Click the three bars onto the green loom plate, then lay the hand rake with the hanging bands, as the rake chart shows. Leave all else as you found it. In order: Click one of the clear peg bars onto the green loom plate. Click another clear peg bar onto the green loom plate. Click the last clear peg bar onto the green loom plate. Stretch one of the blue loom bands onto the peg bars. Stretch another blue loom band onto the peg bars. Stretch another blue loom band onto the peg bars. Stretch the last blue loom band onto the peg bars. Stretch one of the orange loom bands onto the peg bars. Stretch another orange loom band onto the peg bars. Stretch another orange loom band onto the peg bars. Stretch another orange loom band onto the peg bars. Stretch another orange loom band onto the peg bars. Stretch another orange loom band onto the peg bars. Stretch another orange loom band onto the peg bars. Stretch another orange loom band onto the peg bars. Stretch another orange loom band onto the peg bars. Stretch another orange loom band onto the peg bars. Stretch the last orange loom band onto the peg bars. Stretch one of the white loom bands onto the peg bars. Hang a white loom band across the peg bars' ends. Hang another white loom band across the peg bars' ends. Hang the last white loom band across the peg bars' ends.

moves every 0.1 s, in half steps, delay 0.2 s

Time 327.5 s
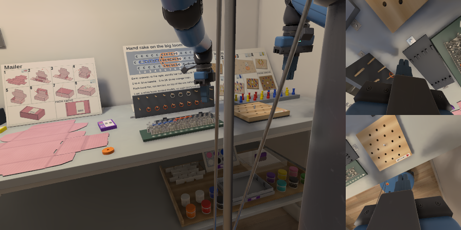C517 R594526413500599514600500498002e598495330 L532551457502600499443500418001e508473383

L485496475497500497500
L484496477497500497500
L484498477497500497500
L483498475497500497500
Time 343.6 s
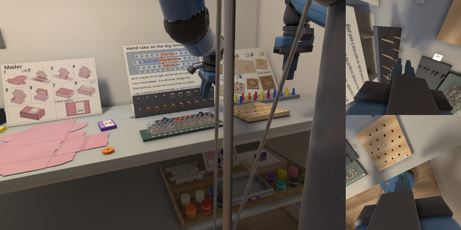C517 R594526413501599514600500498002e598495329 L531547465484591539521542412012e509482369

hold
hold
hold
L497504511
L495508524
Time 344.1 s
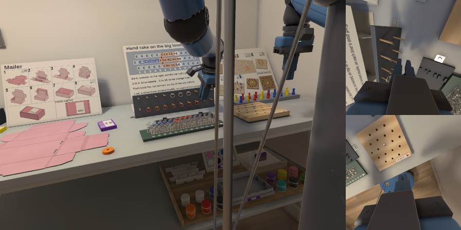C517 R594526413501599514600500498002e598495329 L531548466484590540521542412012e509482370

L493510528
L493512525499498501500
L495514518
L498514510
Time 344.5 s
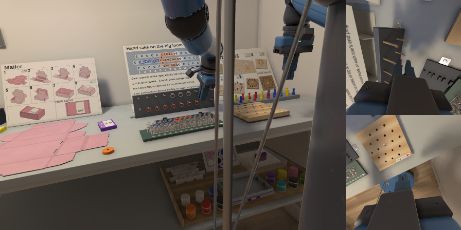C517 R594526413501599514600500498002e598495329 L530550470484590540521542412012e510479374

L498512504
L497512506500502500497
hold
hold
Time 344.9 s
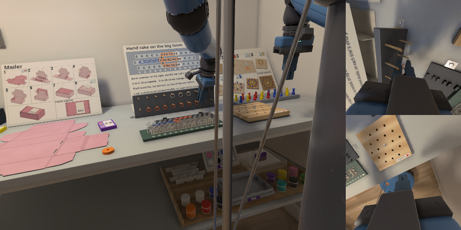C517 R594526413501599514600500498002e598495329 L529552473483591539522542412012e511476378

hold
L497510503500500500496
hold
hold
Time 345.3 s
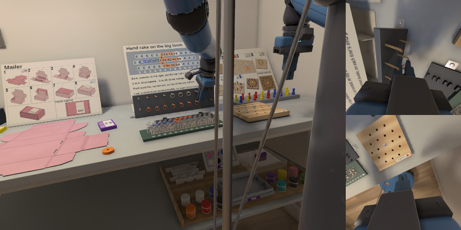C517 R594526413501599514600500498002e598495329 L529552473483590539521542412010e511476378

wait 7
L499508499500500500496
hold
hold
hold
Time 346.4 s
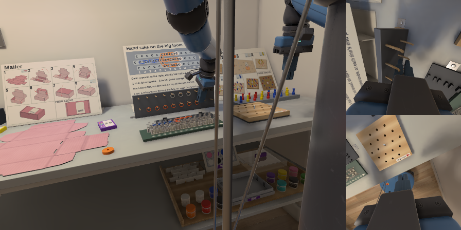C517 R594526413501599514600500498002e598495330 L528553473484590540521543412006e511476379

hold
hold
L502502496
hold
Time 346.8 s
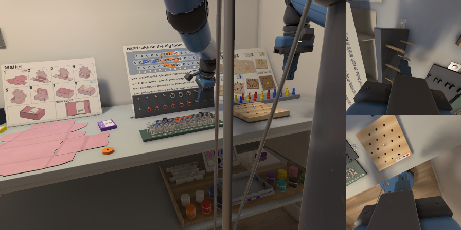C517 R594526412501599514600500498002e598495329 L528553474484590540522543412000e511476379

hold
hold
hold
L501500499499500501512
hold
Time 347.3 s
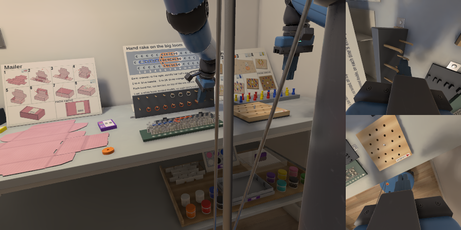C517 R594526413501599514600500498002e598495329 L528554473483590540521543412000e511476379

hold
hold
hold
hold
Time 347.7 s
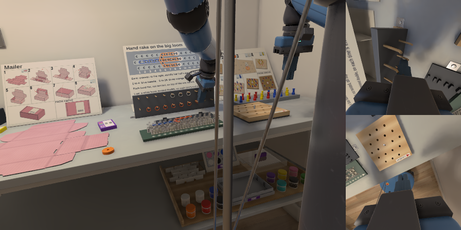C517 R594526413501599514600500498002e598495329 L528554473483590539521542412002e511475379

hold
hold
hold
L500498500500500500497
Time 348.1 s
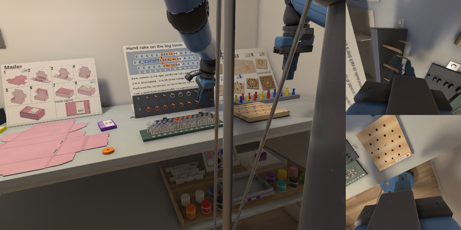C517 R594526413501599514600500498002e598495329 L528554473483590539521542412012e511475379

hold
L500500500
hold
L500500500500500500497
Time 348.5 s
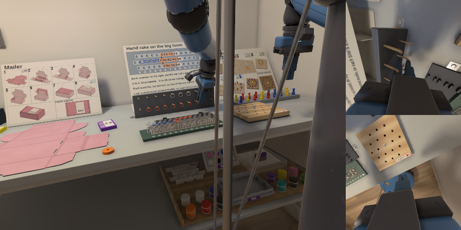C517 R594526413501599514600500498002e598495329 L528554473483590539521542412008e511475379

hold
hold
hold
hold
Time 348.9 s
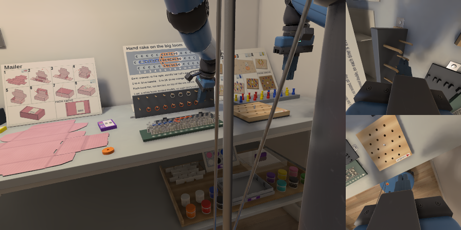C517 R594526413501599514600500498002e598495329 L528554473483590539521542412000e511475379

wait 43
L501496499
L506492497500500500512
L507486493
L509480489
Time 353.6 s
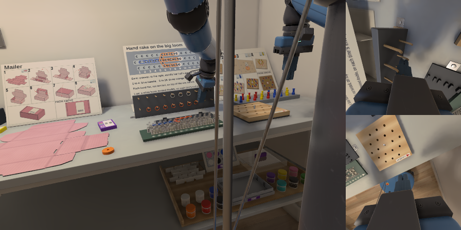C517 R594526413501599514600500498002e598495329 L528553473483590539521542412000e511476379

L509480483
L510476475
L513474467
L516472458
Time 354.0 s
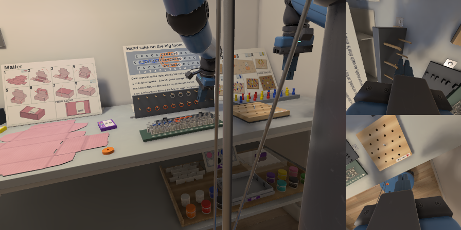C517 R594526413501599514600500498002e598495329 L529552471483591538522541412006e511477377

L515470457
hold
L500498497500500500500
hold
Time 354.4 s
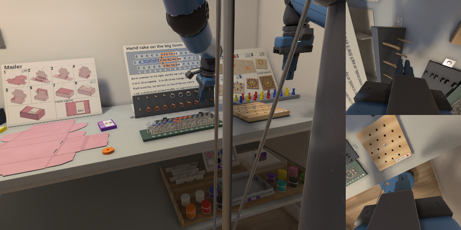C517 R594526413501599514600500498002e598495329 L529552471483591538521541411007e511477377

hold
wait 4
L499498501
hold
hold
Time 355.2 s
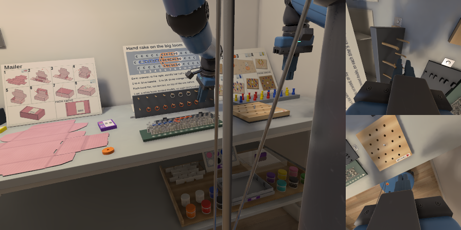C517 R594526413501599514600500498002e598495329 L529552471483591538521541411011e511477376

hold
L497496506
L495496510503500500500
L495496510504500499500
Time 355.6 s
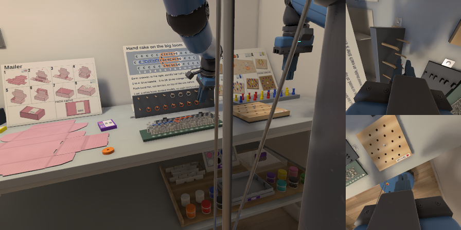C517 R594526413501599514600500498002e598495330 L529552471483591538521541411012e511477377

L495500507
L498504504
L500506503
L499508501
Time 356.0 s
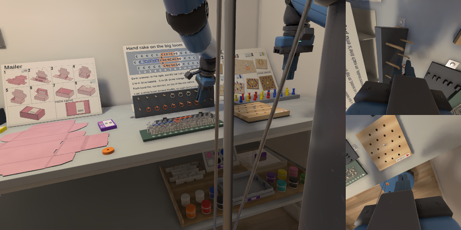C517 R594526413501599514600500498002e598495329 L528552473483590539522542412012e511477378

L499506501
L499504501
L498502504
hold
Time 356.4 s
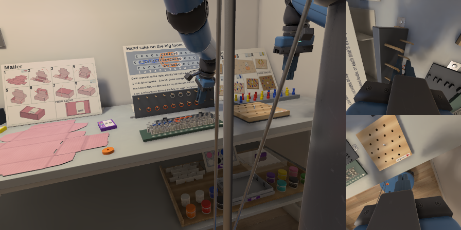C517 R594526413501599514600500498002e598495329 L528554473483590539522542412012e511476379

L499498501
hold
L500498500500500500495
L499498501
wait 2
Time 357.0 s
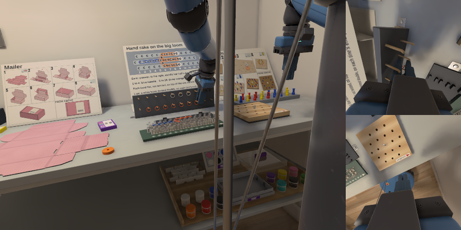C517 R594526413501599514600500498002e598495329 L528554474483590539521542412012e511475380

hold
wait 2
L499502501
hold
L499500501
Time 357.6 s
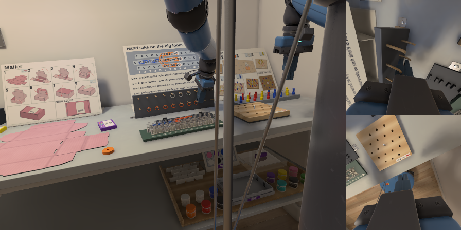C517 R594526413501599514600500498002e598495329 L528553474483590539521542412004e511475380

hold
L500498497
L500498497500500500508
hold
hold
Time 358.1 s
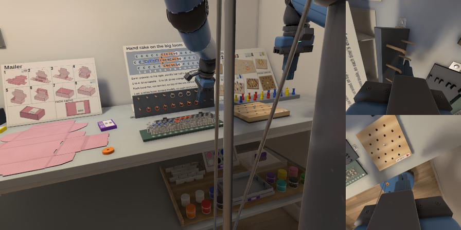C517 R594526413501599514600500498002e598495329 L528554474483590539522542412004e511475380

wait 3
L500498500
L500498500500500500497
hold
hold
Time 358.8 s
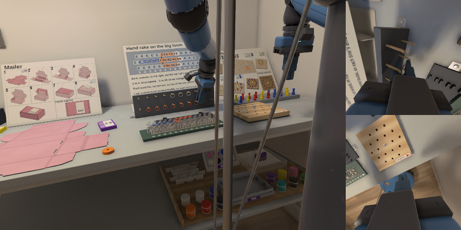C517 R594526413501599514600500498002e598495329 L528554474483590539521542412012e511475380

hold
L501500499500500500497
hold
hold
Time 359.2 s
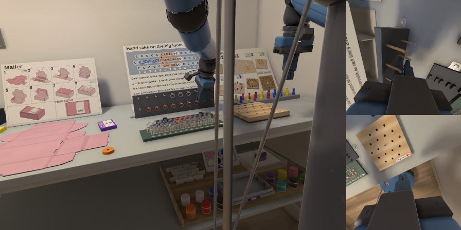C517 R594526413501599514600500498002e598495329 L528553474483590539521542412001e511475380

hold
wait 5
L500494500
L502488496
L503490486
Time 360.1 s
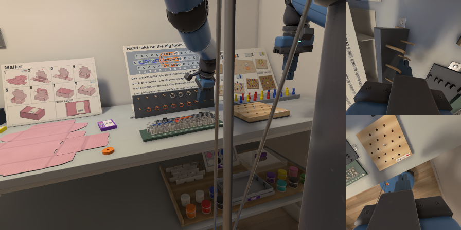C517 R594526413501599514600500498002e598495329 L528554474483590539521542412001e511475380

L507496478
L507498472
L507498469497504500500
L506502468489516502500
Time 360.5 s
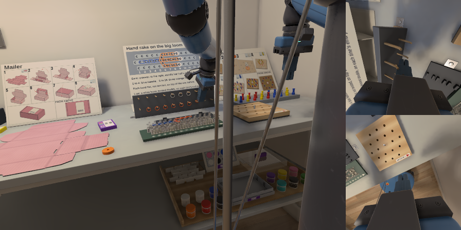C517 R594526413501599514600500498002e598495329 L529552471483591539521542412001e510478376

L500500473480526502500
L495498474474534502500
L492498477472538502500
L491496481472542499500
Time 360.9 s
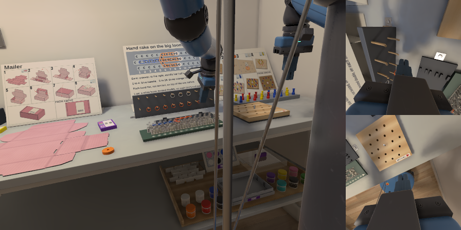C517 R594526413501599514600500498002e598495330 L530552465486593533511535407001e509480373

L491496481470542497500
L491496481472540496500
L491494481475538493500
L488496475482530492500
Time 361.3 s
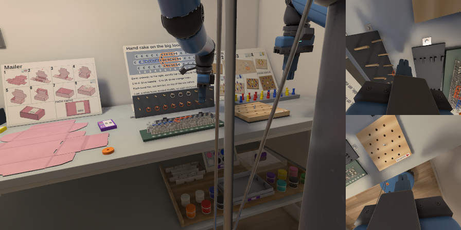C517 R594526413500599514600500498002e598495329 L528552460494599515481514403001e507478377

L487496474488520492500
L486496473492512494500
L487496471496504496500
L487496471497500497500
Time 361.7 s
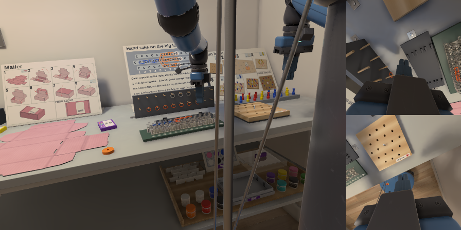C517 R594526413500599514600500498002e598495329 L526551456501600501459501409001e505477379

L488496473497500497500
L490496474499500496500
L490496474499500496500
L488496473497500497500
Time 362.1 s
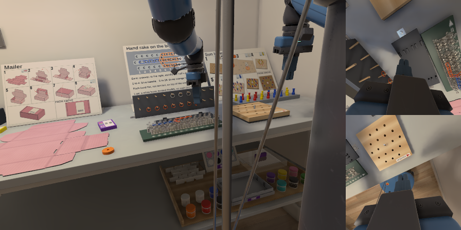C517 R594526413501599514600500498002e598495329 L523550449504600498457500410001e502481373

L487496474497500497500
L487496474499500496500
L488498473499500496500
L488498473497500497500
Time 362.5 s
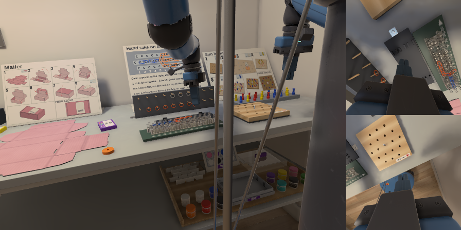C517 R594526413501599514600500498002e598495329 L520549444507600497457500410001e500485367

L488496473496500496500
L488496475
L488496475499500496500
L488496473499500496500
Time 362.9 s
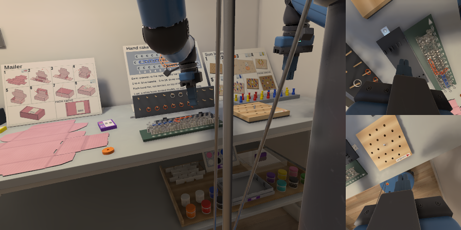C517 R594526413501599514600500498002e598495329 L517549438510599495457500410001e497488362

L488496473497500497500
L488496473497500497500
L488498473499500496500
L488498473499500496500
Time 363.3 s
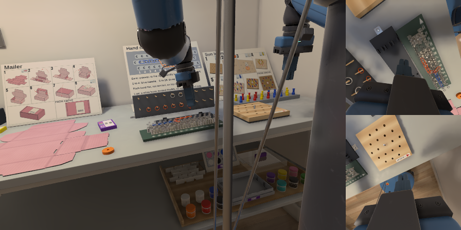C517 R594526413501599514600500498002e598495329 L515548433513599495457501410001e495490356

L487496474497500497500
L487496474497500497500
L490496474499500496500
L488496473499500496500
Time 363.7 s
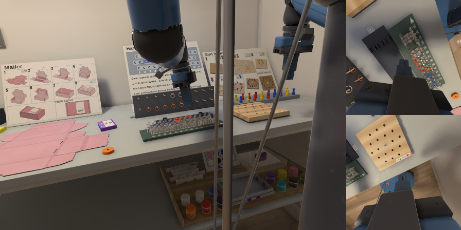C517 R594526413501599514600500498002e598495329 L512547426516599493457500410001e494492351

L487496474496500496500
L487496474
L488498473499500496500
L488498473499500496500
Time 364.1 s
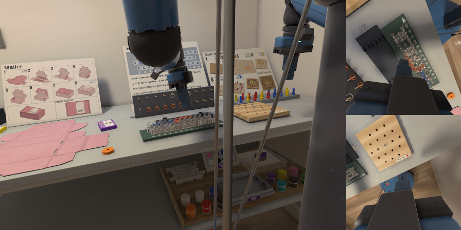C517 R594526413501599514600500498002e598495329 L509546421519598491457500410001e492493346

L488496473497498497500
L488496475499492499500
L490498477501482501500
L493498487503468506500
